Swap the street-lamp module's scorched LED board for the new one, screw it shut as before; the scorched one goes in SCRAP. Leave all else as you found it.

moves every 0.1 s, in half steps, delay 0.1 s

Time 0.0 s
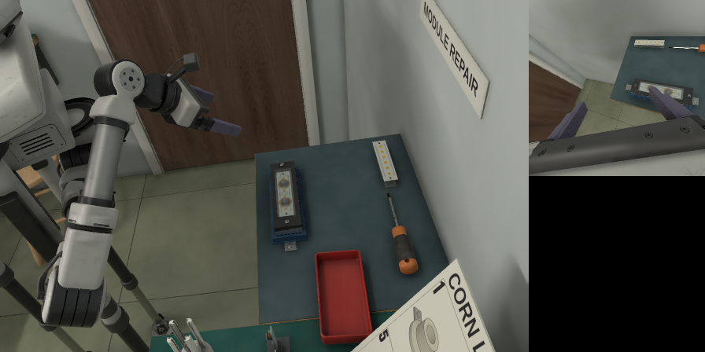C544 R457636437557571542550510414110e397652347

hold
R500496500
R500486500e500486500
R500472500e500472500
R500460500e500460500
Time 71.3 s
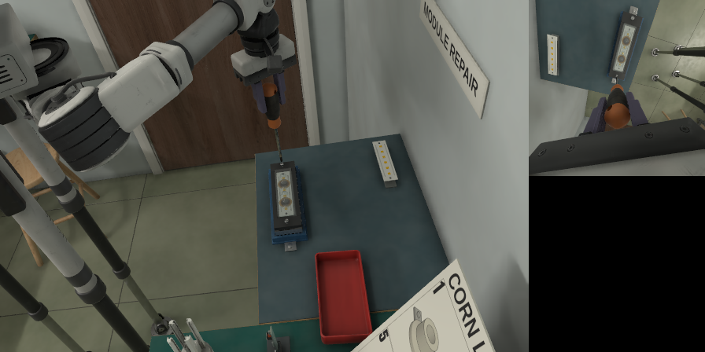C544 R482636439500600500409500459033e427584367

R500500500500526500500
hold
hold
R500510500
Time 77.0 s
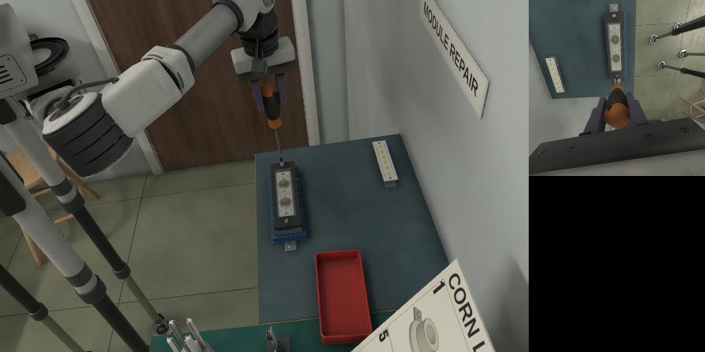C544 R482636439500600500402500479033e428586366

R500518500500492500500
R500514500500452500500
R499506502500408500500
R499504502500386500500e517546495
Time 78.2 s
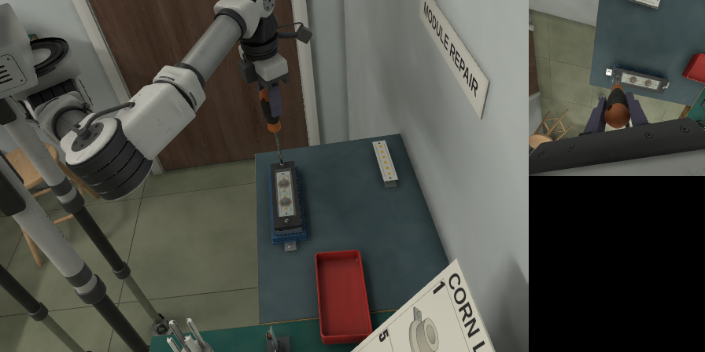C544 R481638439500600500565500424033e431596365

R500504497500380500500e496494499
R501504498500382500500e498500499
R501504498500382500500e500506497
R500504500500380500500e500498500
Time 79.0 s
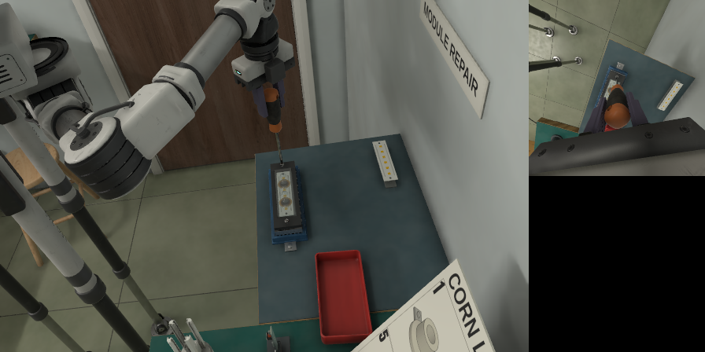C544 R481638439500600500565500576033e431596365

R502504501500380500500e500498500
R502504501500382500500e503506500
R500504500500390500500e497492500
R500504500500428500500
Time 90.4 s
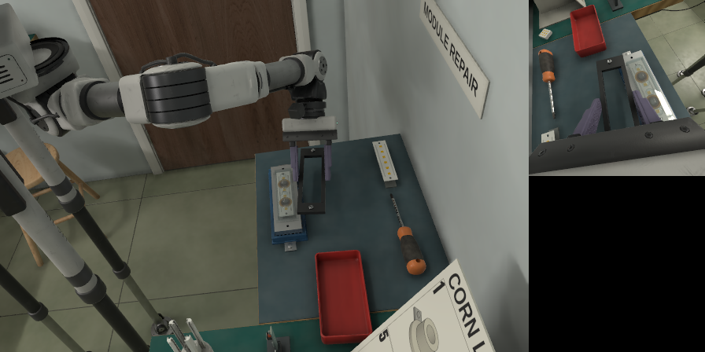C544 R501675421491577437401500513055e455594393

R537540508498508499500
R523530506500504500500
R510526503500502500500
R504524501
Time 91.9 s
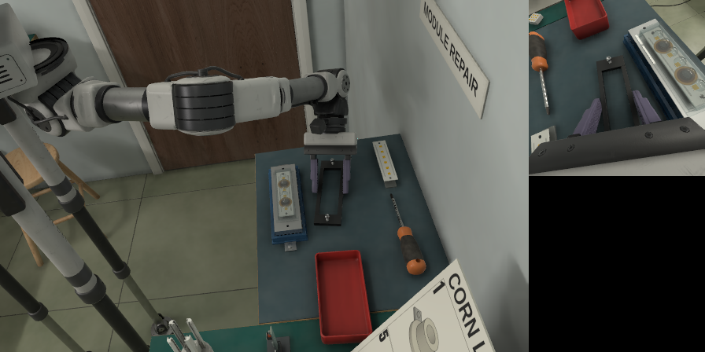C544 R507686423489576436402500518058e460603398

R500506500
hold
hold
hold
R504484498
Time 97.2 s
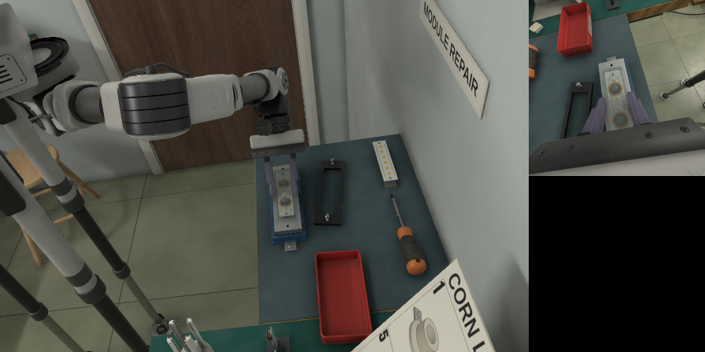C544 R483677416502577436400500496037e446589382

R507464498500500500497
R538464484
R575474470
R594492462
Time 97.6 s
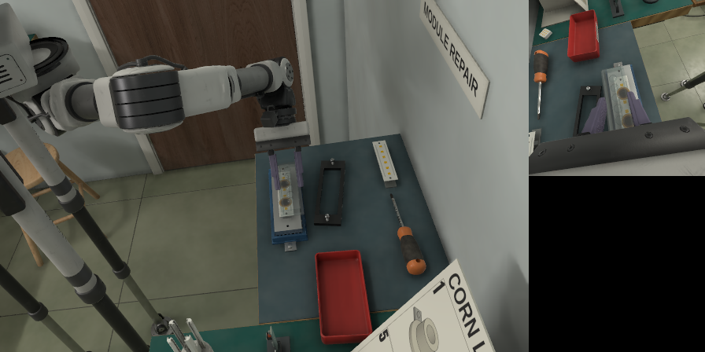C544 R488671414502577436400500496037e445586382

R597504461
R598510460498498499500
R597514461
R584532467
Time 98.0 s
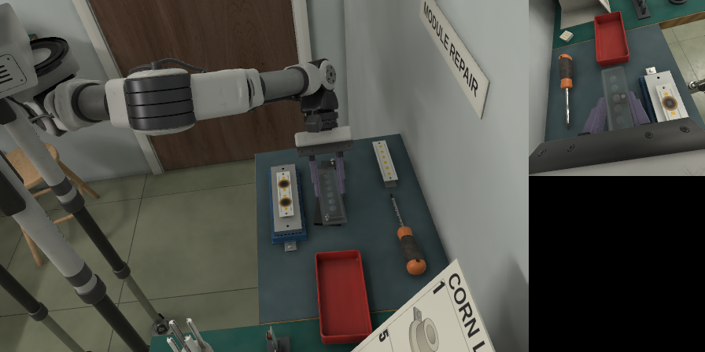C544 R509671406502577436400499496037e448589385

R571544472
R549544480
R529538489
R512530497
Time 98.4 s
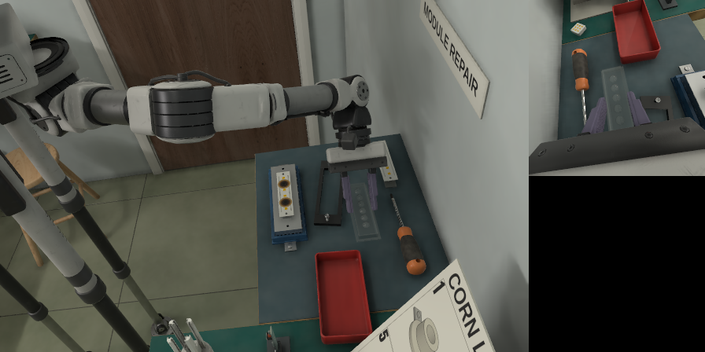C544 R522679401502577436400500496037e454598389

R506526499
R500520500
R499514502
R499506502
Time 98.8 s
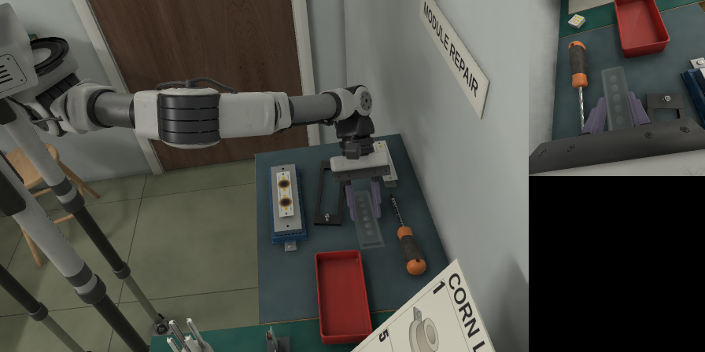C544 R523684401503577436400500496037e455602390

hold
hold
R500504500500498500518
hold
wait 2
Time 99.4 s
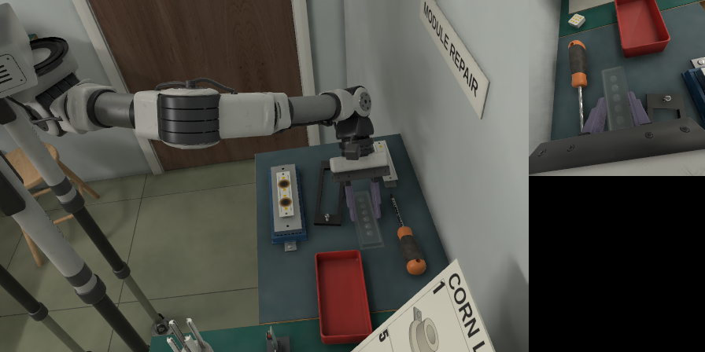C544 R523685401503576436400500495042e455602390

hold
hold
hold
hold
R500478500
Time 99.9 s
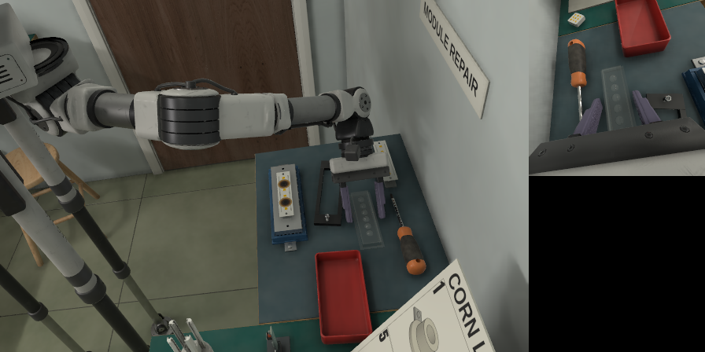C544 R523685401503576436400500495055e455602390

R495456503500500500497
R466450524
R434454545500502500500
R417462557
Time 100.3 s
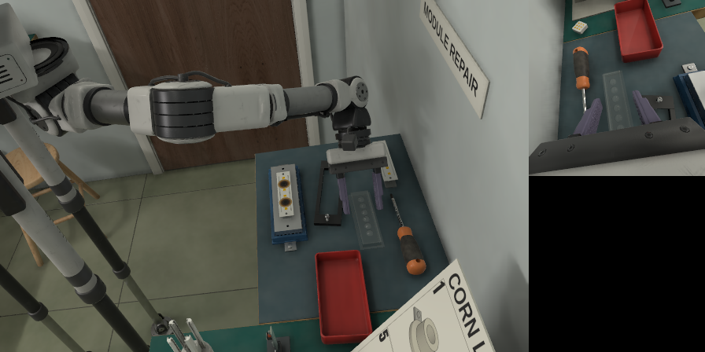C544 R518677404504577436400501495055e452594388

R410470559
R409476561500502503497
R411476562e491482498
R417478557
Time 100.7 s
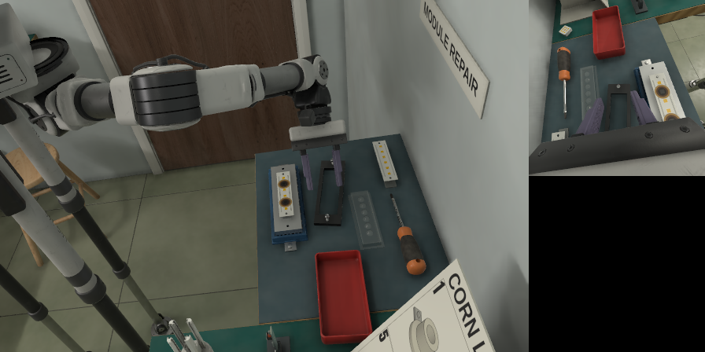C544 R499670417503576436400500495049e449588387

R426480549500502500500
R443484537
R461490527
R475494519
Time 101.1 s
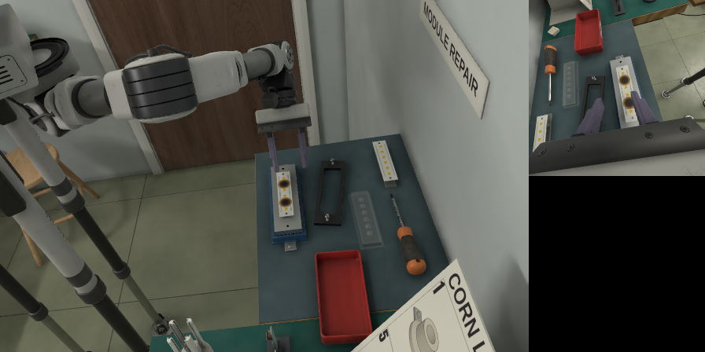C544 R485667426503576436400501496049e449585388

R484496510
R492498504
hold
hold
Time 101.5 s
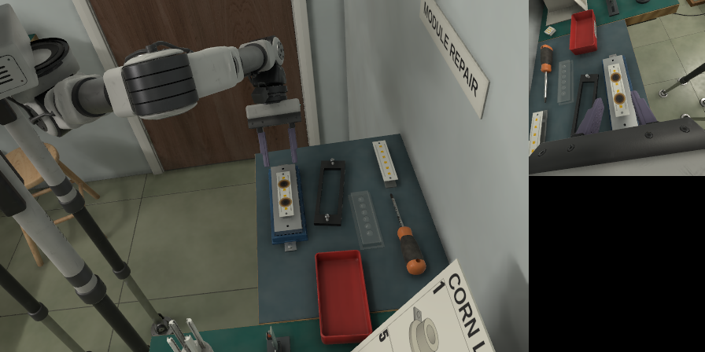C544 R482666428503576436400500496049e449585389

hold
hold
R499516482
R500534462502502501500
R500540454
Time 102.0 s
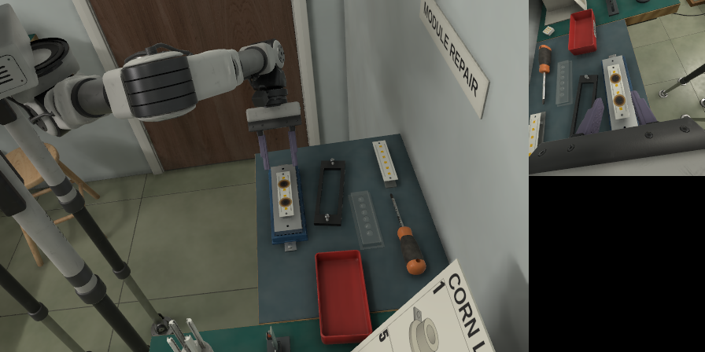C544 R482669424502577436400500497049e448586386

R501534460
R501528473
R500522484
R500516490
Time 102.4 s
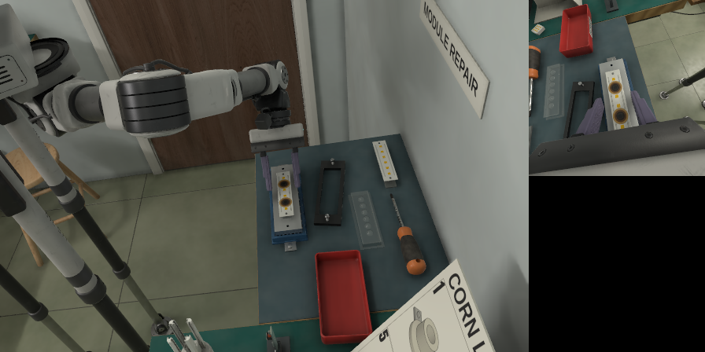C544 R483675418502577436400500497049e446588383

R499512494
hold
R500502500
R500500500500500500496
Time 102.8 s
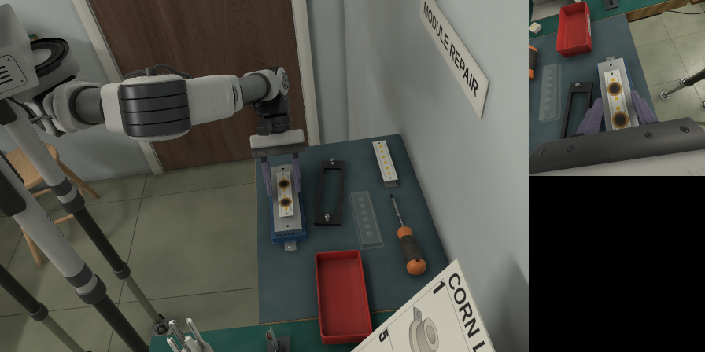C544 R482677417502577436400500497049e446590382

hold
hold
R500500500500500500496
hold
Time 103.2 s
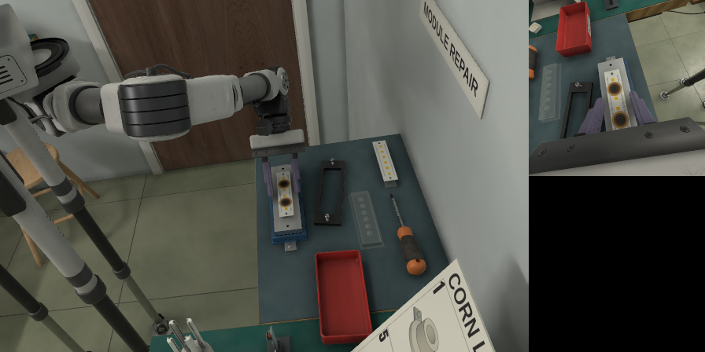C544 R482677417502577436400500497040e446590382

R500500500500500500496
hold
R500500500500500500496
hold
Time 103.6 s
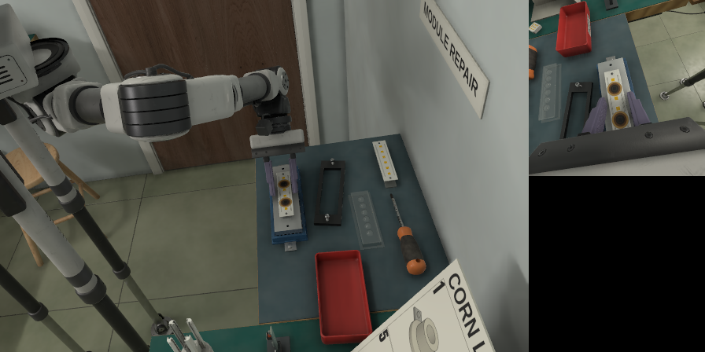C544 R482677417502577436400500497032e446590382

R500500500500500500496
hold
R500500500500500500496
hold
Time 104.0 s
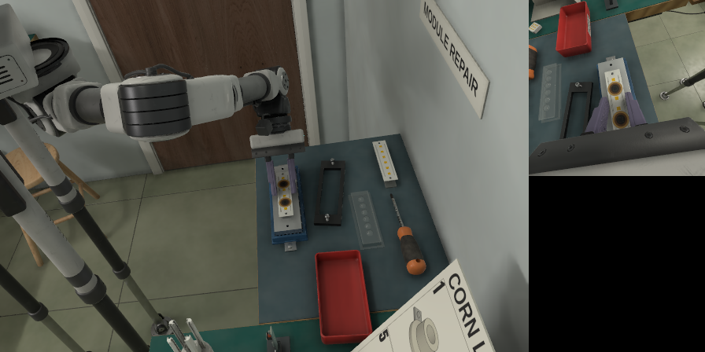C544 R482677417502577436400500497030e446590382

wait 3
R500486500
R502472494
R514468463
R527474427
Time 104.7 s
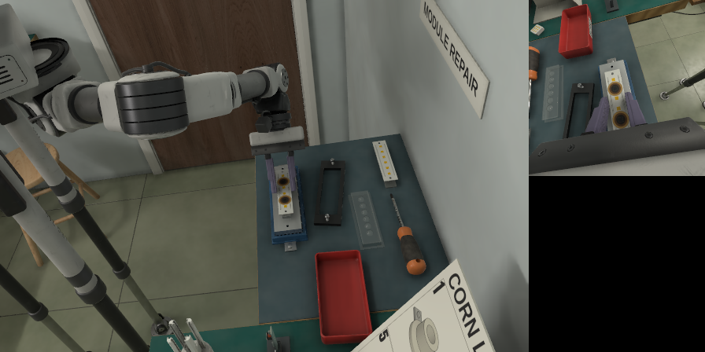C544 R483674416502577436400500497029e445588382

R535486408500502500500
R535498403
R537502404498502499500e467508464
R537502404e466532456
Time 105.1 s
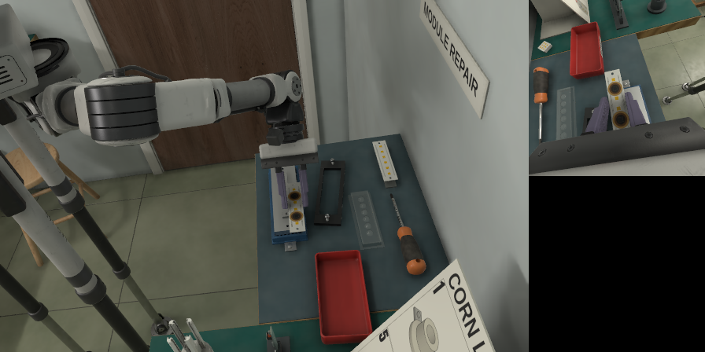C544 R489671399501577436400499498029e437585375

R534504405500502500500e470532461
R534506405e474520472
R535504403
R535504408498502499500
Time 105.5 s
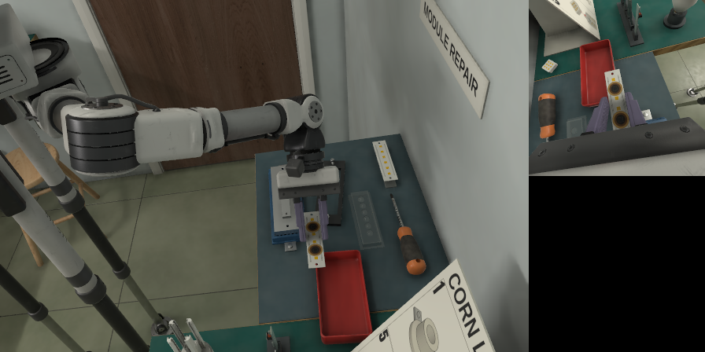C544 R498672376500577436400499500029e430590366

R530504419
R524508435
R517508452
R512508469
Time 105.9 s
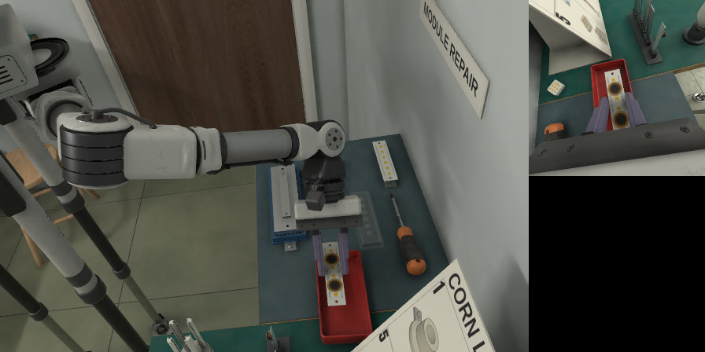C544 R504673359499577436400500501029e428593364

R508506481
R504504488
R502502494
hold
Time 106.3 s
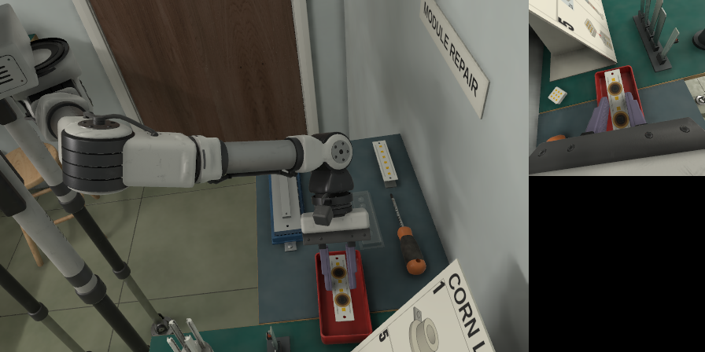C544 R506674356500577436400500501029e428594364

R500500500
hold
hold
R500522503500502500500
R502542507500504500500
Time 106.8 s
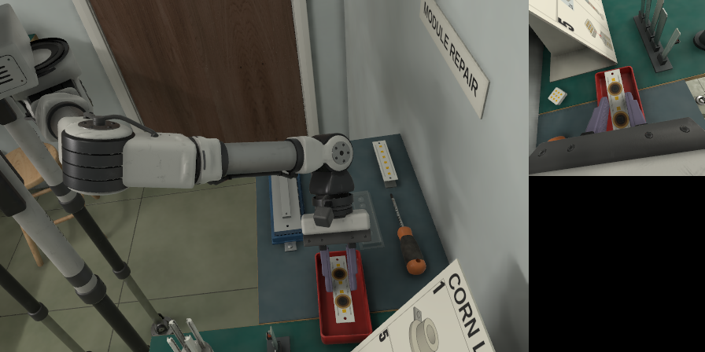C544 R506674355500577436400500501029e428594364

R502546507
R500534503
R497522500
R500514500
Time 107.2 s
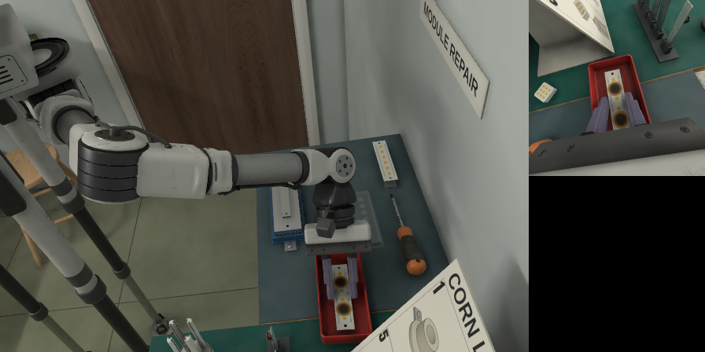C544 R506683356498577436400500502029e431600364

R502508501
hold
hold
hold
R500500500500500500510
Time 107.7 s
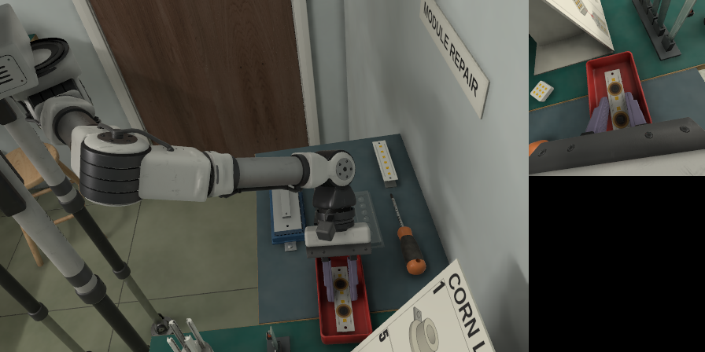C544 R506685356498577436400500502029e431600364

hold
hold
hold
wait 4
R500488500
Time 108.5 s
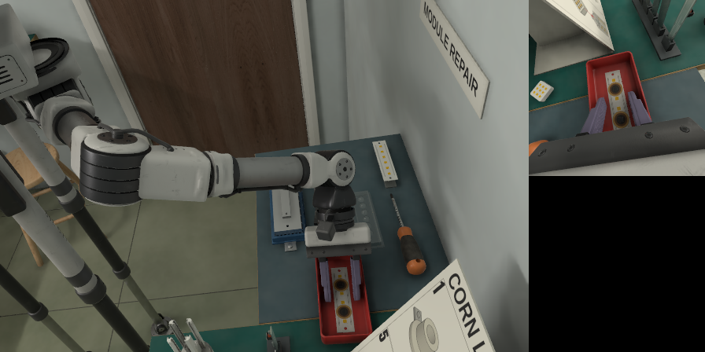C544 R506684356498577436400500502039e431600364

R500474500
R500456497
R502444504500500500509
R515450540
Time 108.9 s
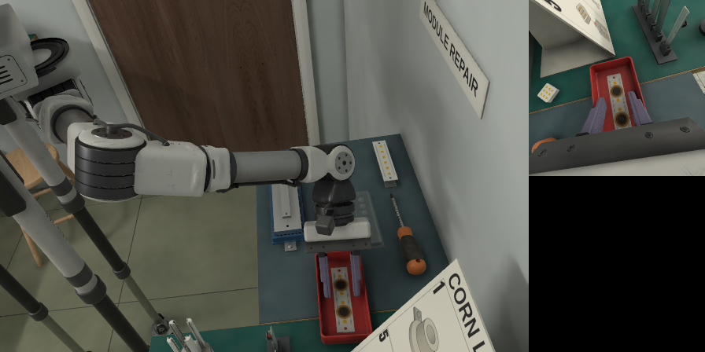C544 R506678356499577436400500502039e430595364

R529464576500498500500
R537482598
R539494602
R539500602500498500500
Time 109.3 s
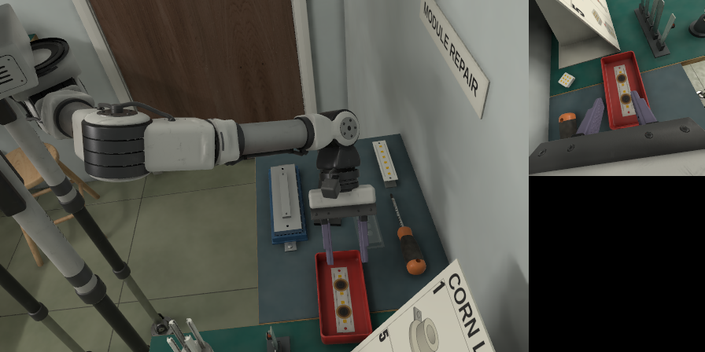C544 R512671373499577436400500501048e439594372

R538500601
R536500602
R538500604500498500500
R538500604
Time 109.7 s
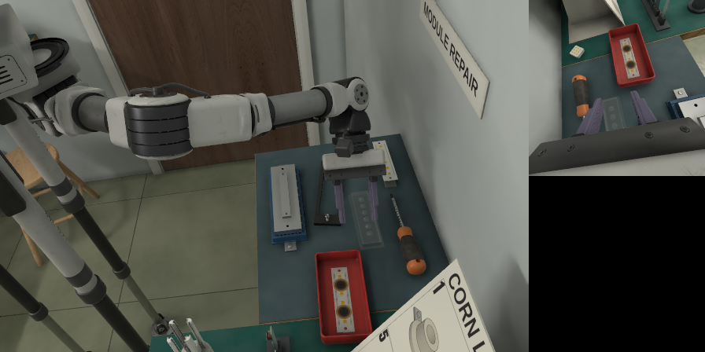C544 R520671395500577436400500500048e451597385

R536500602500498500500
R538500601
R536500602500498500500
R536502602500498500500
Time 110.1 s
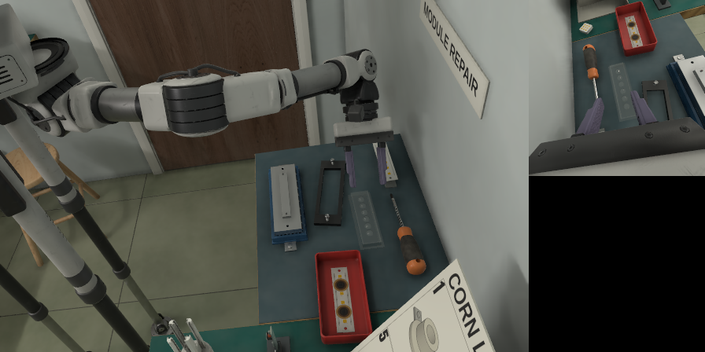C544 R527671414500577436400500499048e459600397

R536500602
R533500597498498499500
R529500586498496499500
R519500566
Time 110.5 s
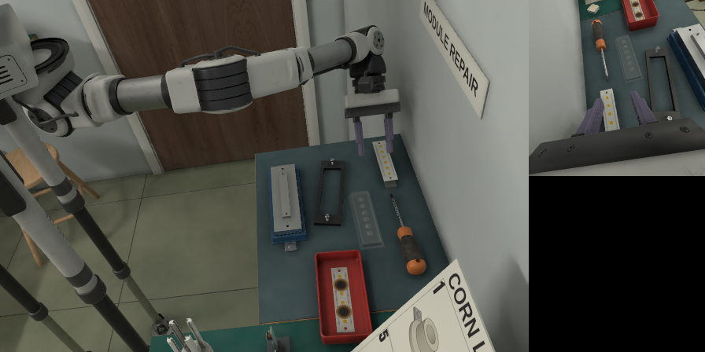C544 R535671439501577436400500498048e467606421

R511500547
R505498532
R503498522
R500500513
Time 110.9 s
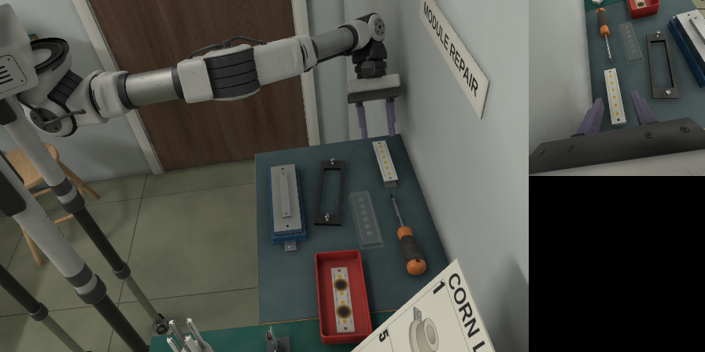C544 R537671448502577436400500497048e468608429

hold
hold
hold
hold
R503514480
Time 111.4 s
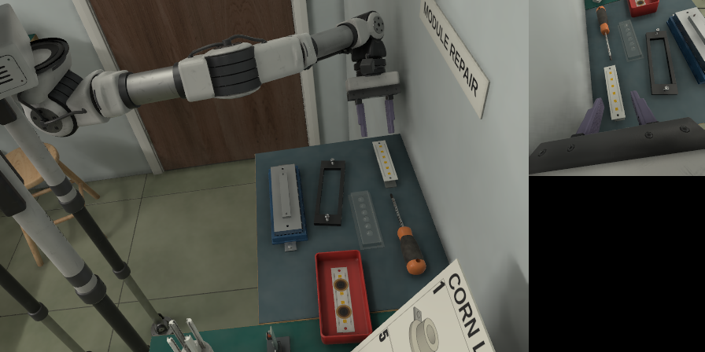C544 R537671449502577436400500497048e468608429

R507528462
R506536457
R506536467
R505530478
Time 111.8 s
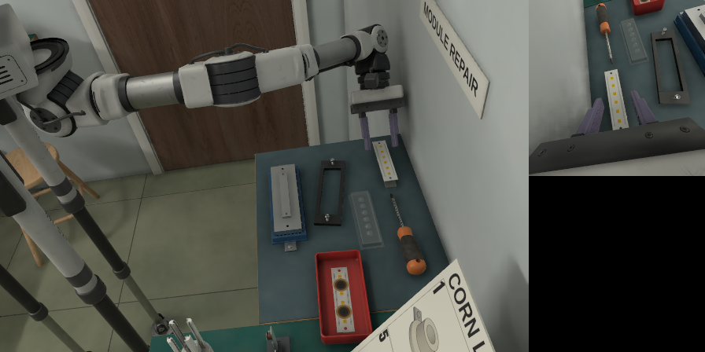C544 R538678441502577436400500497048e468611425

R504524485
R505516491
R504512495
R501506498
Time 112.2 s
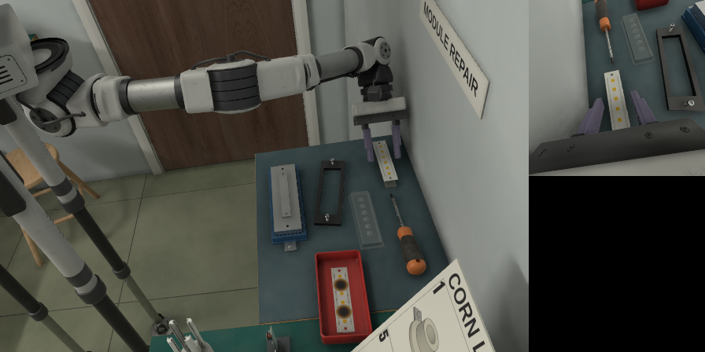C544 R539682439502577436400500497048e468613424

R500502500
hold
R500500500500500500496
R500500500
hold
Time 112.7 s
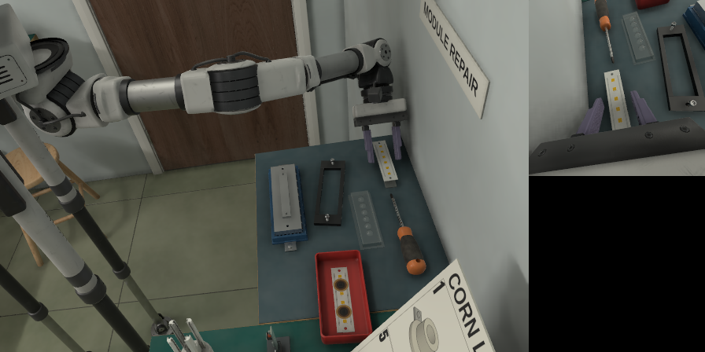C544 R539682439502577436400500497048e468613424

hold
R500500500500500500496
hold
R500500500500500500496
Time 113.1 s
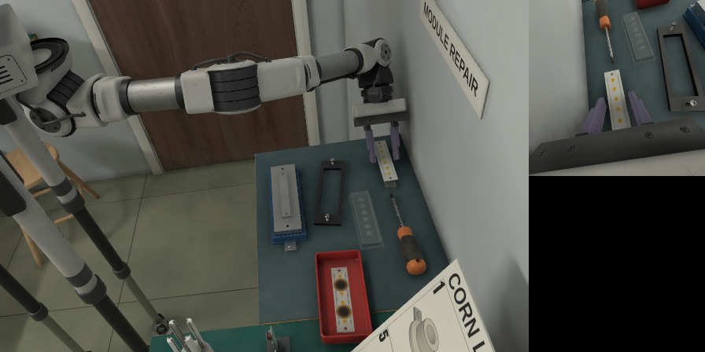C544 R539682439502577436400500497040e468613424

hold
R500500500500500500496
hold
R500500500500500500496
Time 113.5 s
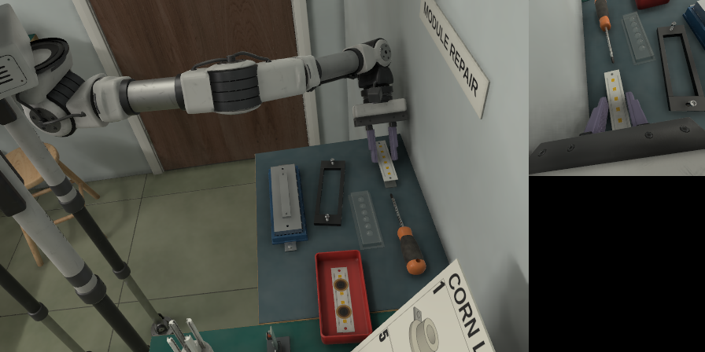C544 R539682439502577436400500497032e468613424

hold
R500500500500500500496
hold
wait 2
R497482500
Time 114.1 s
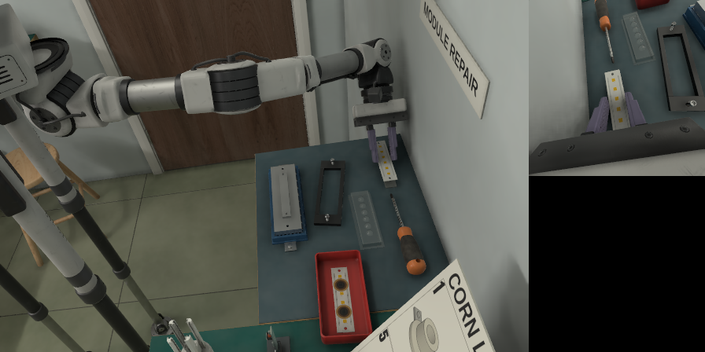C544 R539682439502577436400500497029e468613424

R488464499
R466446491
R438444482
R414460473e473432425
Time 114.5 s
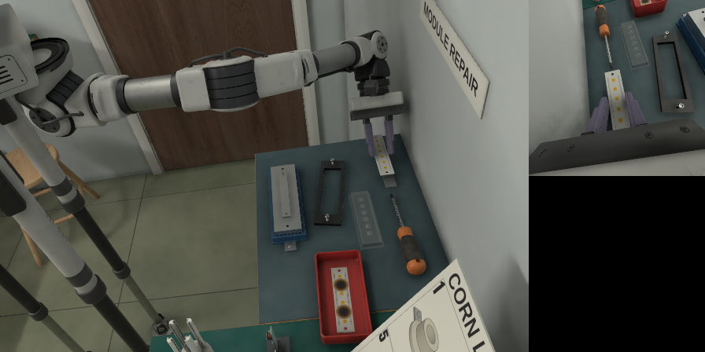C544 R534674438503576436400500496029e466605416

R398484468502502501500e465436422
R392498466
R391502467
R391500467
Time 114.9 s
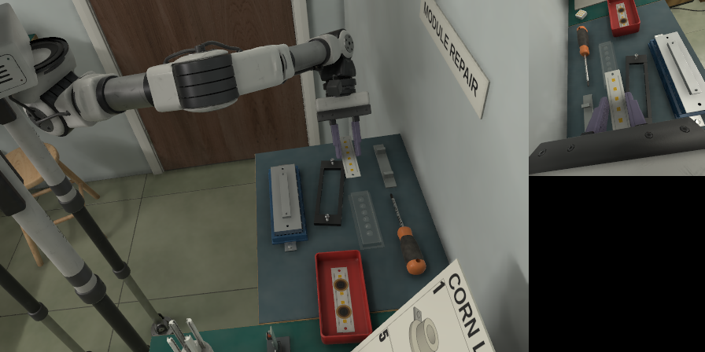C544 R513670431503577436400501497029e458594400

R392500469
R401502471
R413506475502500501500
R435508482
